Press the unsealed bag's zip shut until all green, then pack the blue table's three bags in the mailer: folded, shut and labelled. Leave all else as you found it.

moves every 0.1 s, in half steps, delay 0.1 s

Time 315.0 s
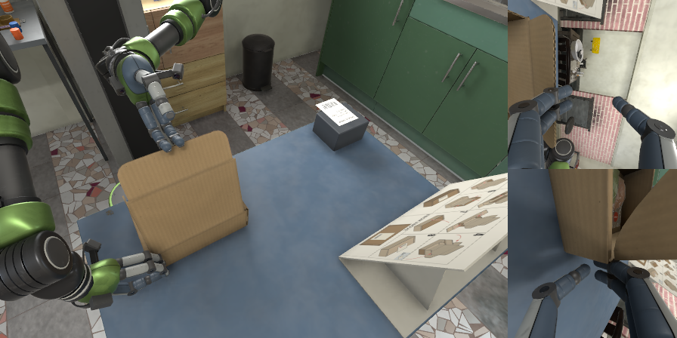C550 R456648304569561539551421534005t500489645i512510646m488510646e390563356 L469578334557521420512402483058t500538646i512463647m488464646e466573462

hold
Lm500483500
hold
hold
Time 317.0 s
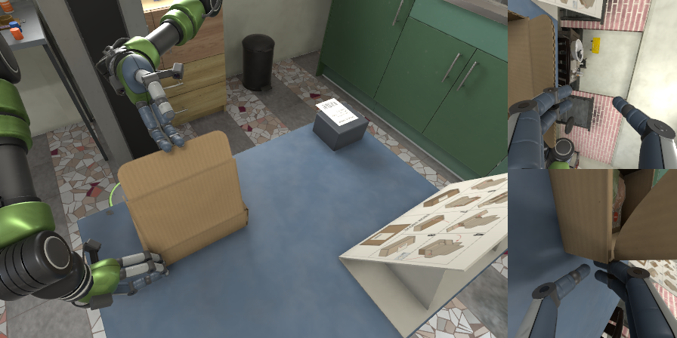C550 R456648304569561539551421534005t500489645i512510646m488510646e390563356 L469578334556521420512402483058t500538646i512463647m488463647e466573462

hold
hold
hold
Li500493500
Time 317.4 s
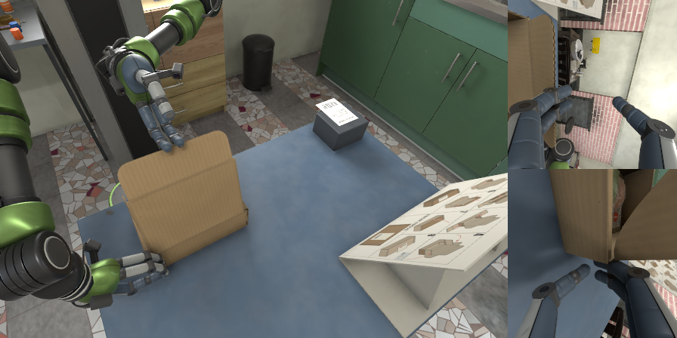C550 R456648304569561539551421534005t500489645i512510646m488510646e390563356 L469578334557521420512402483058t500538646i512463647m488463647e466573462

hold
hold
hold
hold
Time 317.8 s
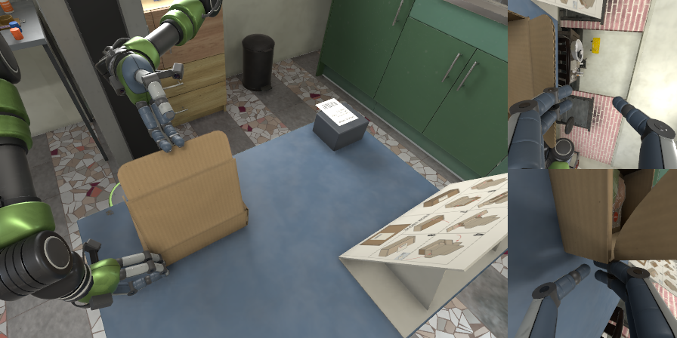C550 R456648304569561539551421534005t500489645i512510646m488510646e390563356 L469578334557521420512402483058t500538646i512463647m488463647e466573462

hold
hold
hold
hold
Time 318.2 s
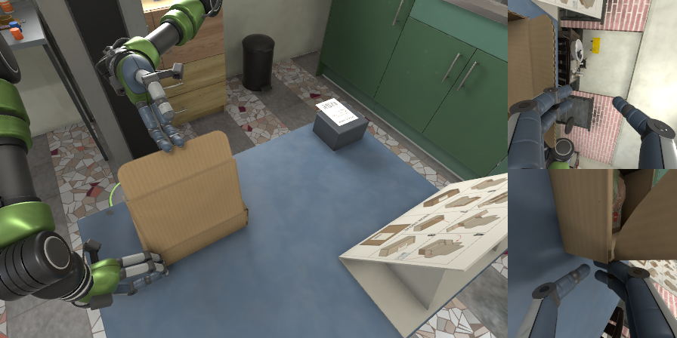C550 R456648304569561539551421534005t500489645i512510646m488510646e390563356 L469578334557521420513402483058t500538646i512463647m488463647e466573462

hold
hold
Li500493499m500482499
hold
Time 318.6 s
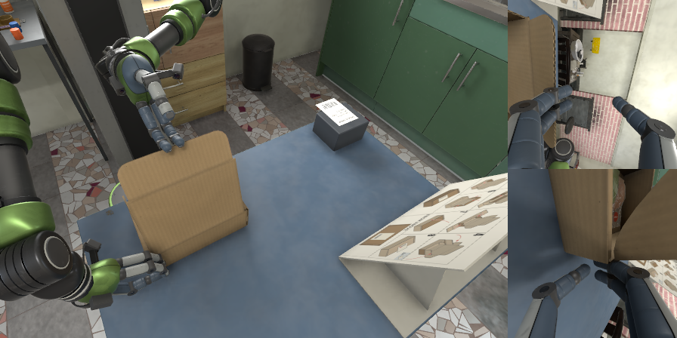C550 R456648304569561539551421534005t500489645i512510646m488510646e390563356 L469578334557521420513402483058t500538646i512463647m488463647e466573462

hold
Li500493500
hold
hold
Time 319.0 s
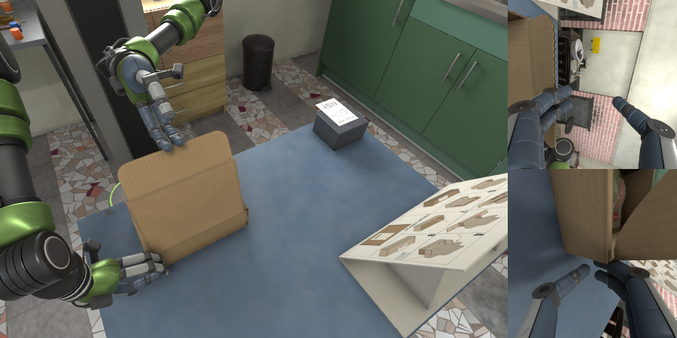C550 R456648304569561539551421534005t500489645i512510646m488510646e390563356 L469578334556521420513402483058t500538646i512463646m488464647e466573462

Li500493501
hold
hold
Lm500481500
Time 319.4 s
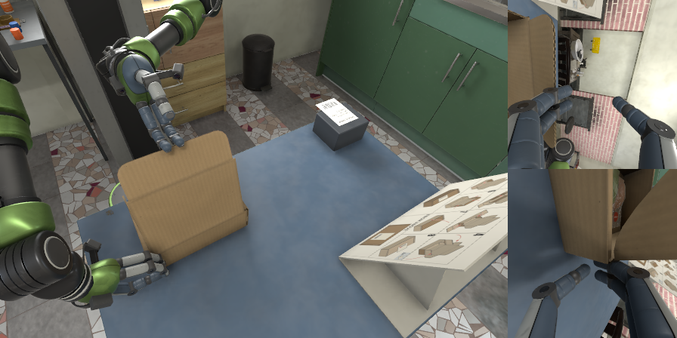C550 R456648304569561539551421534005t500489645i512510646m488510646e390563356 L469578334556521420513402483058t500538646i512463646m488464647e466573462

hold
L504516497505500503500
L505526495516500510500m500481499
L505538495525500516500
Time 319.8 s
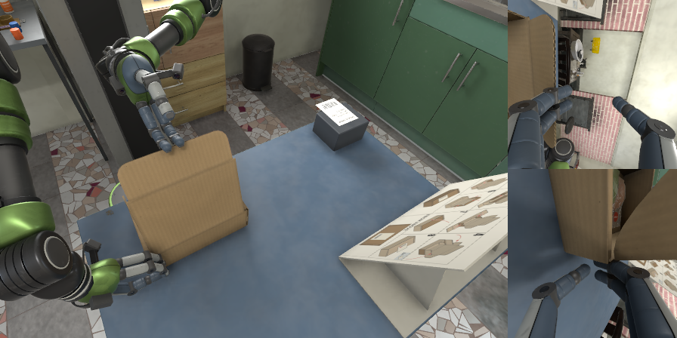C550 R456648304569561539551421534005t500489645i512510646m488510646e390563356 L469578334556522420513402483058t500538646i512463646m488464647e466573462

L506550497532500521500i500492501m500480499
L504556497534500523500
L504552499532498521500i500498500
L500550500530498522500i500504500m500492500
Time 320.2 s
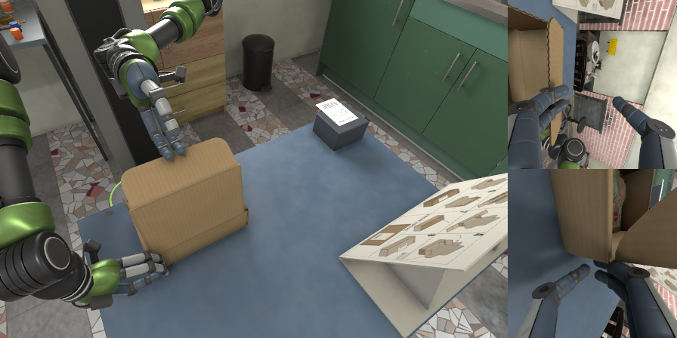C550 R456648303569561539551421534005t500489645i512510646m488510646e390563356 L470585334553541425524409467066t500538646i512457647m488454647e466573463

L500548502530500522500i500506499m500497500
L502544498532500523500m500502500
L505536493536500524500m500503500
L508528489539500526500m500503500
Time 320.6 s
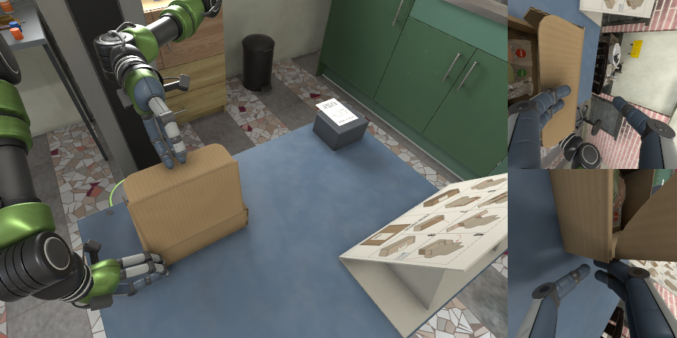C550 R456648303569561539551421534005t500489645i512510646m488510646e390563356 L470593334546560435535420451064t500538646i512462647m488452647e465573461

L510524486541500528500m500502501
L512520486541500528500m500501501
L510520486541500528500m500500501
L510520488541500528500m500499501
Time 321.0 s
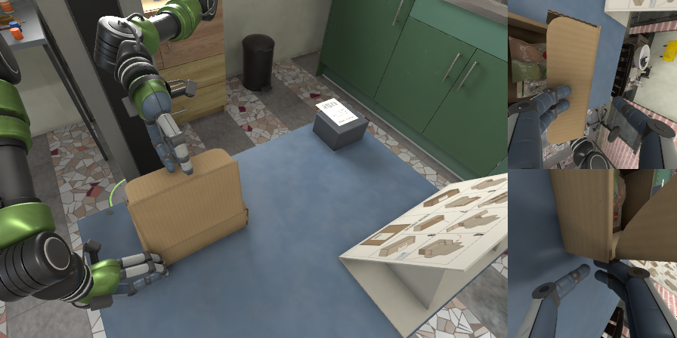C550 R456648303569561539551421534005t500489645i512510646m488510646e390563356 L471598332535580451546439435060t500538646i512462646m488461646e463574455

L508520489541500528500m500499501
L508522489541500530500
L509522491541500530500
L507522493539500526500t500495500i500505500m500504500
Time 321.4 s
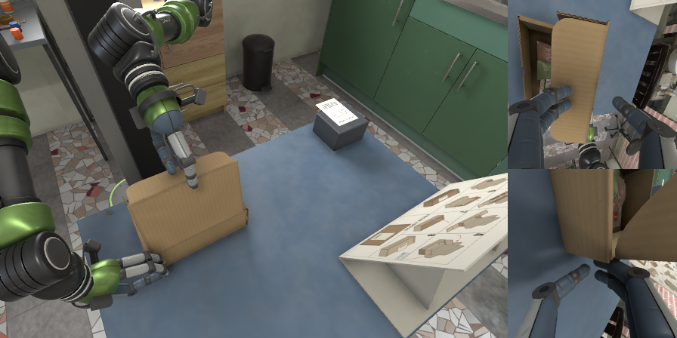C550 R456648303569561539551421534005t500489645i512510646m488510646e390563356 L472601331521594471554465424059t500538646i512462646m488463647e461573444

L502522502532500521500m500505500
L494524511523500517500t500495500i500505500
L486524525t500497499i500502500m500502500
L484522529t500488497i500509499m500508499
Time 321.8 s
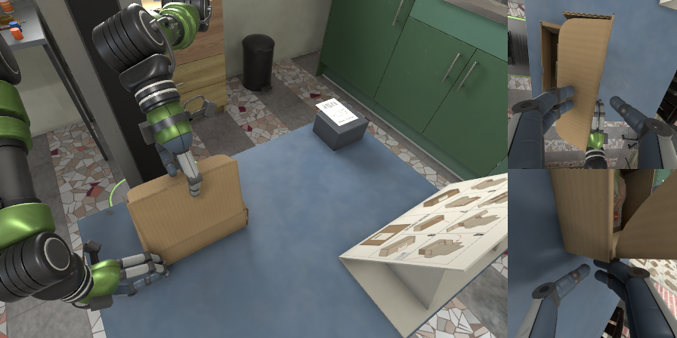C550 R456648303569561539551421534005t500489645i512510646m488510646e390563356 L472605331507599491558488419051t500534646i512467646m488466646e462572435

Lt500481494i500515497m500515497
Lt500502501i500500501m500501501
Li500495501
Lt500512503i500492501m500494502
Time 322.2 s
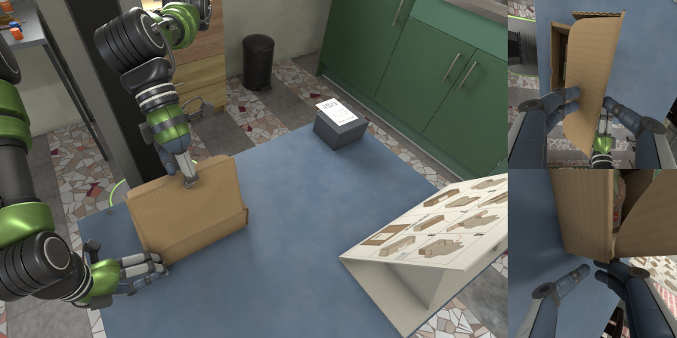C550 R456648303569561539551421534005t500489645i512510646m488510646e390563356 L470607334505600493558491419032t500523643i512475645m488473645e462572437

Lt500505501i500496500m500496501
L500502502i500499500m500497501
hold
hold
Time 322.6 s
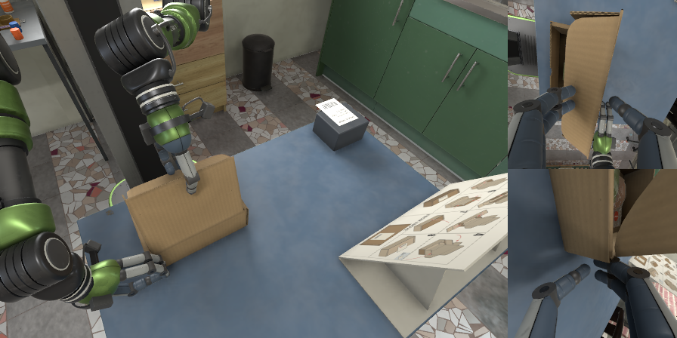C550 R456648303569561539551421534005t500489645i512510646m488510646e390563356 L470607334505600493558491419049t500533646i512468646m488467647e462572437

hold
Lm500501500
hold
hold
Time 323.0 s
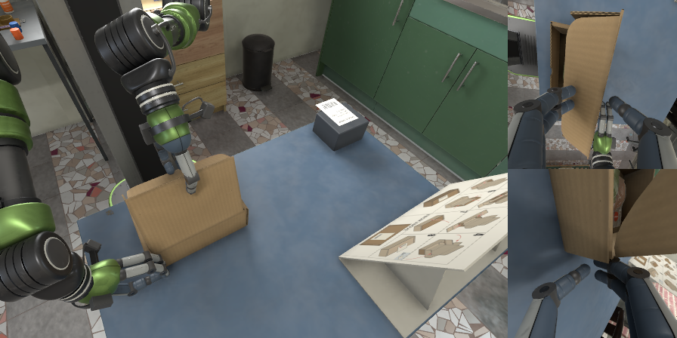C550 R456648303569561539551421534005t500489645i512510646m488510646e390563356 L470607334505600493558491419049t500533646i512468646m488466647e462572437

Lm500502500
hold
Lm500502500
Lm500503500
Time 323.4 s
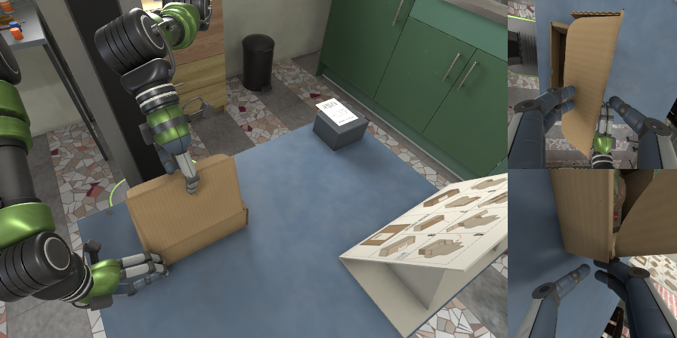C550 R456648303569561539551421534005t500489645i512510646m488510646e390563356 L470607334505600493558491419049t500533646i512468646m488467647e462572437

hold
hold
hold
Lm500502500
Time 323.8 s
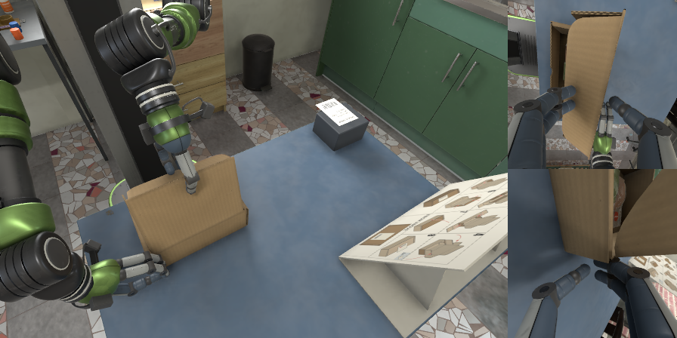C550 R456648303569561539551421534005t500489645i512510646m488510646e390563356 L470607334505600493558491419048t500533646i512468646m488468647e462572437

hold
Lm500502500
hold
hold
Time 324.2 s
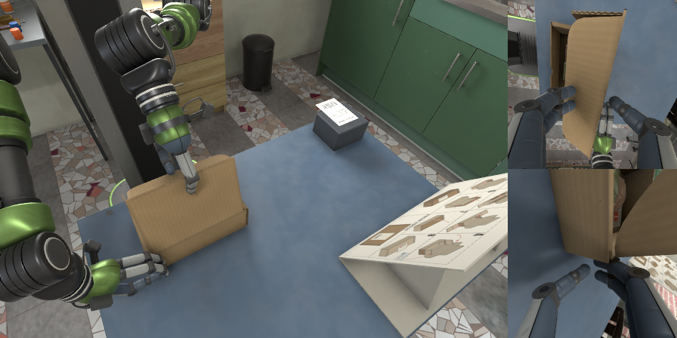C550 R456648303569561539551421534005t500489645i512510646m488510646e390563356 L470607334505600493558491419048t500533646i512468646m488468646e462572437

hold
hold
hold
hold
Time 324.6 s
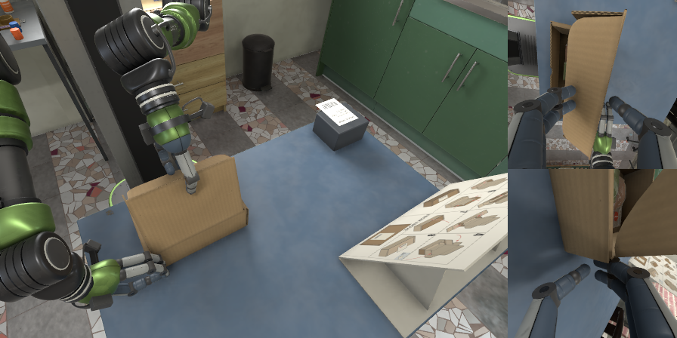C550 R456648303569561539551421534005t500489645i512510646m488510646e390563356 L470607334505600493558491419048t500533646i512468646m488469646e462572437

hold
hold
L491512518493500493500t500497499i500502500m500502500
L481522531484500488500t500493498i500504499m500504499
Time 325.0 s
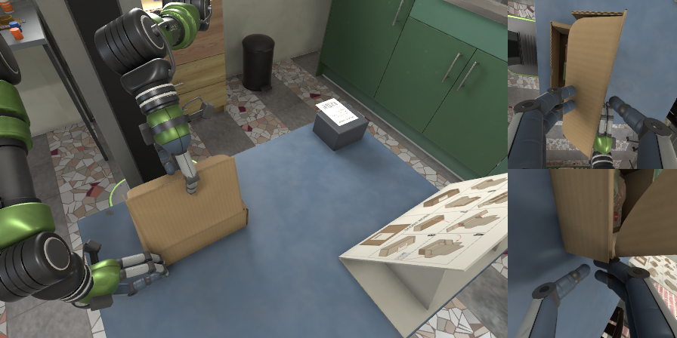C550 R456648303569561539551421534005t500489645i512510646m488510646e390563356 L470607334505600493558491419048t500533646i512468646m488469646e462572437

L473530545477500483500t500494499
L473532547472500480500m500503500
L473536547470500478500t500496500i500503500m500504500
L475540545470500478500m500505500
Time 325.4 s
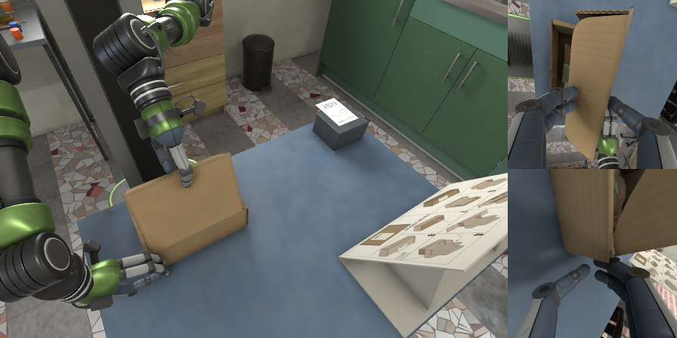C550 R456648303569561539551421534005t500489645i512510646m488510646e390563356 L467611339512598482557478421042t500529645i512472646m488470646e462574448

L481534533475500482500
L487524522482502489500t500496499i500502500m500506499
L494512511491502493500i500502500
hold
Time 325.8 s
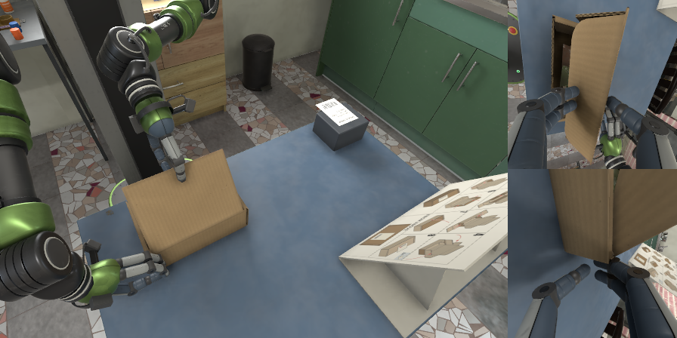C550 R456648303569561539551421534005t500489645i512510646m488510646e390563356 L463616345523592468553461425039t500528645i512473646m488470647e464574459

Lt500497500
Lt500498500i500501500m500504500
Lt500499500m500503500
Li500499500
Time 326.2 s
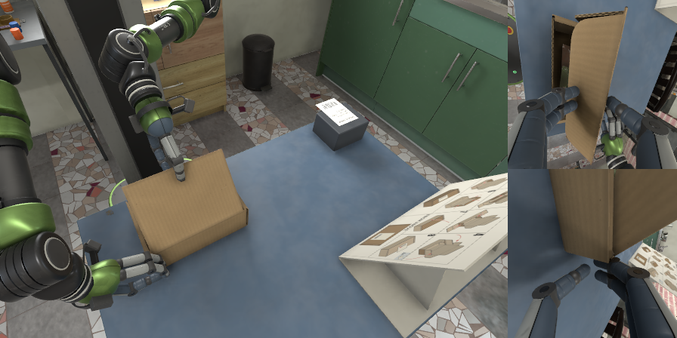C550 R456648303569561539551421534005t500489645i512510646m488510646e390563356 L463617346523591467552459425039t500528645i512473646m488471646e465574460

Lt500500501
Lm500502500
hold
Lm500501500
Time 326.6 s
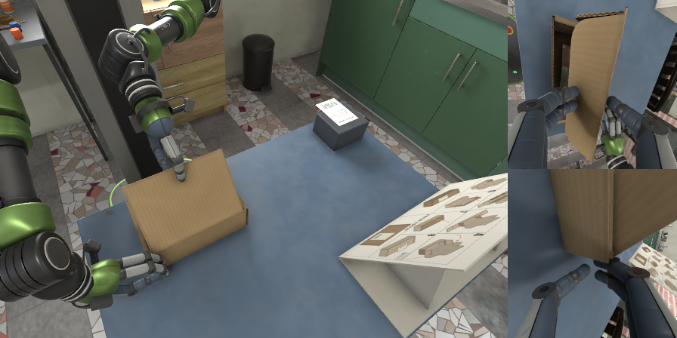C550 R456648303569561539551421534005t500489645i512510646m488510646e390563356 L463617346523591467552459425040t500529645i512473646m488471647e465574460

hold
hold
hold
hold
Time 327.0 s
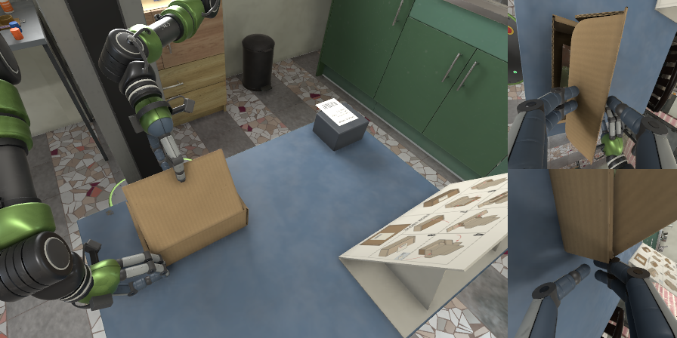C550 R456648303569561539551421534005t500489645i512510646m488510646e390563356 L463617346523591467552460425040t500529646i512473646m488471647e465574460

Li500499501
hold
Lt500500499i500499500
hold
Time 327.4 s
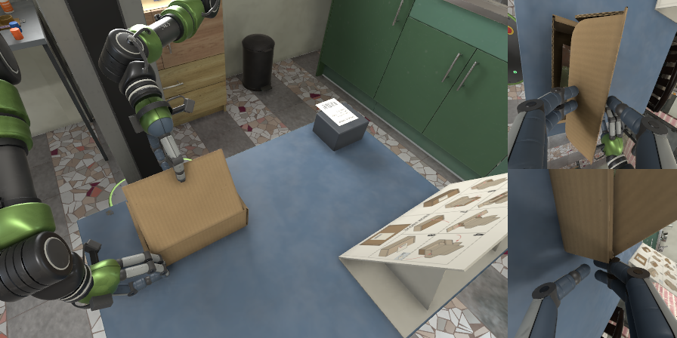C550 R456648303569561539551421534005t500489645i512510646m488510646e390563356 L463617346523591467552460425041t500529646i512472647m488471647e465574460

hold
hold
hold
Lt500499500
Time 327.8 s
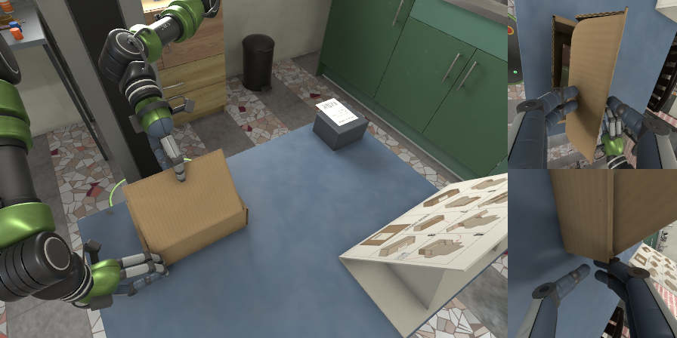C550 R456648303569561539551421534005t500489645i512510646m488510646e390563356 L463617346523591467552460425041t500529645i512471646m488471646e465574460

Lt500498500i500501500m500502500
hold
hold
Lt500499500m500501500
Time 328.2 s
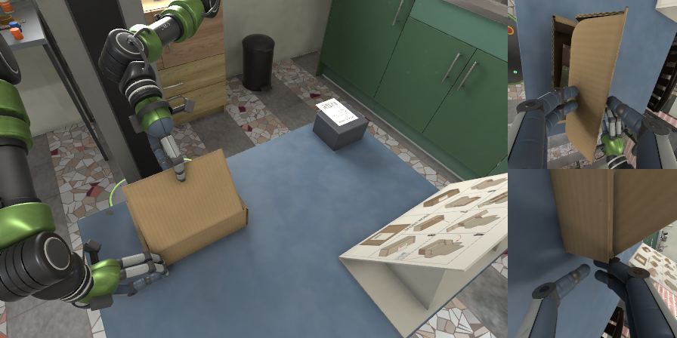C550 R456648303569561539551421534005t500489645i512510646m488510646e390563356 L463617346523592467552460425040t500529645i512472646m488471646e465574460

hold
hold
hold
Li500499500
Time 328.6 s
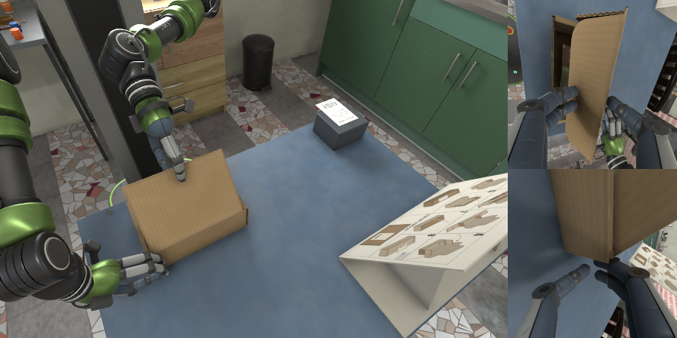C550 R456648303569561539551421534005t500489645i512510646m488510646e390563356 L463617346523591467552460425040t500529645i512472646m488471646e465574460

hold
hold
hold
hold
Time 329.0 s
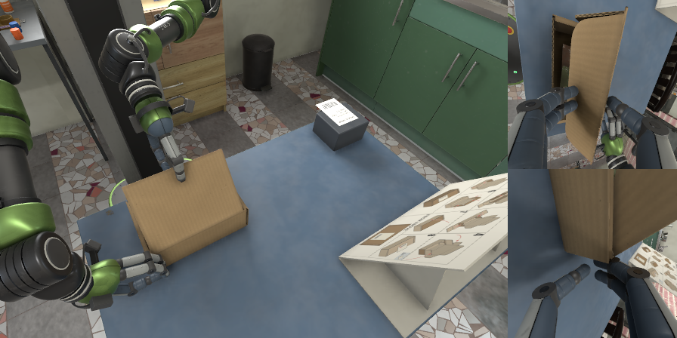C550 R456648303569561539551421534005t500489645i512510646m488510646e390563356 L463617346523591467552460425041t500529645i512472646m488471646e465574460

hold
hold
hold
hold
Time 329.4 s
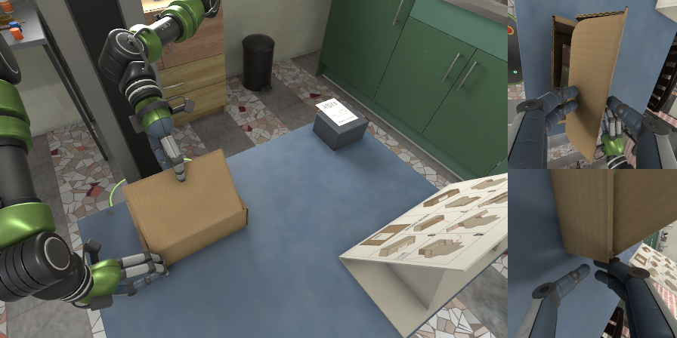C550 R456648303569561539551421534005t500489645i512510646m488510646e390563356 L463617346523591467552460425041t500529645i512471646m488471646e465574460

hold
hold
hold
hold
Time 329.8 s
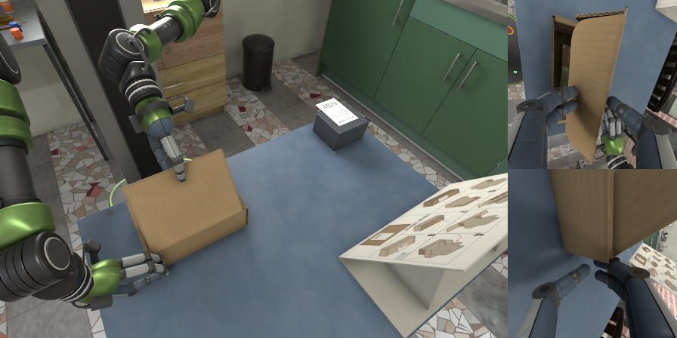C550 R456648303569561539551421534005t500489645i512510646m488510646e390563356 L463617346523591467552460425041t500529645i512471646m488471646e465574460

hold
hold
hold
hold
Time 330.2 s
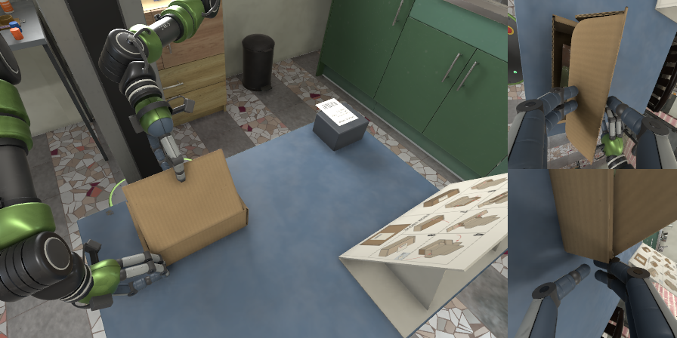C550 R456648303569561539551421534005t500489645i512510646m488510646e390563356 L463617346523591467552460425041t500529645i512471646m488471646e465574460

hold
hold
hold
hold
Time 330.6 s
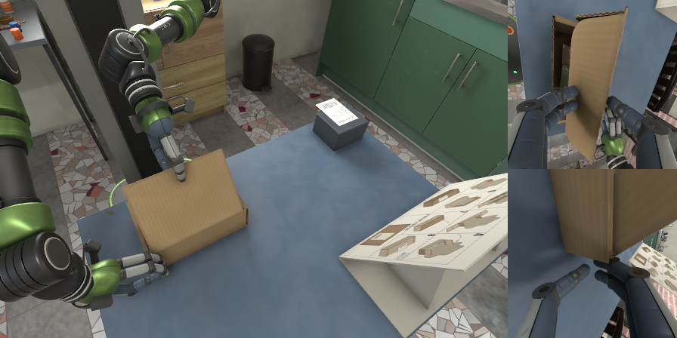C550 R456648303569561539551421534005t500489645i512510646m488510646e390563356 L463617346523591467552460425041t500529645i512471646m488471646e465574460

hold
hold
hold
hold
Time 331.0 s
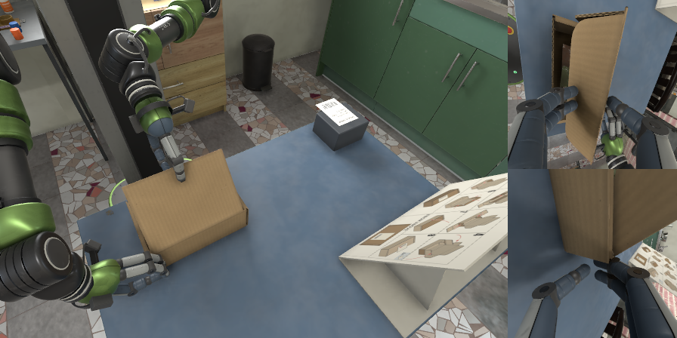C550 R456648303569561539551421534005t500489645i512510646m488510646e390563356 L463617346523591467552460425041t500529645i512471646m488471646e465574460

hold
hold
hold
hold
